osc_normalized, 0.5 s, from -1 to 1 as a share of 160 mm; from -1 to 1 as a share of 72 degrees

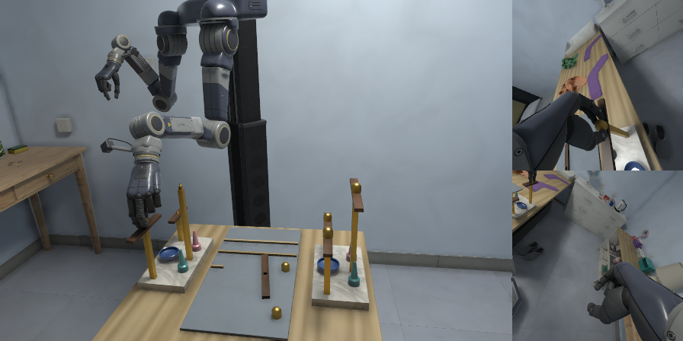R 331 -328 400, -1 -1 -100, 86 50 -1, 15, tips 15 26 124, 15 68 125, 6 43 74, -10 41 66, -21 39 59. L 467 476 194, -1 -1 -100, -51 -86 1, 15, tips 16 -31 124, 24 -62 126, 6 -62 125, -9 -40 59, -21 -40 54. Base. Camera 652 1322 605, -49 -80 -34, -84 54 -5

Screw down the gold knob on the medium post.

[0.000, 0.000, 0.000, 0.000, 0.000, 0.000, 0.69, 0.000, 0.000, 0.000, 0.000, 0.000, 0.000, 0.000, 0.000, 0.000, 0.000, 0.000, 0.000, 0.000, 0.000, 0.000, 0.004, 0.000, -0.001, -0.004, -0.004, -0.770, 1.00, 0.000, 0.000, 0.000, 0.000, 0.000, 0.000, 0.000, 0.000, 0.000, -0.006, -0.010, -0.013, -0.002, -0.005, -0.008, 0.000, 0.000, 0.000]
